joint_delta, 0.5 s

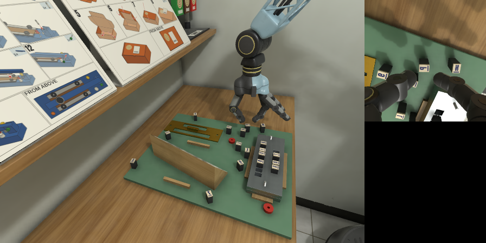R joints -8 50 -20 97 22 41 141, 742 -76 84, -6 -1 -100, -96 -27 6, 24, tips 0 -25 176, 30 124 157, 0 22 178, -30 125 157. Torso joints 626. Camera 696 589 511, 37 -74 -56, -91 -40 -8

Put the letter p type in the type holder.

R503503501500501492493501t500500500i500500500m500499500r500500501 T499
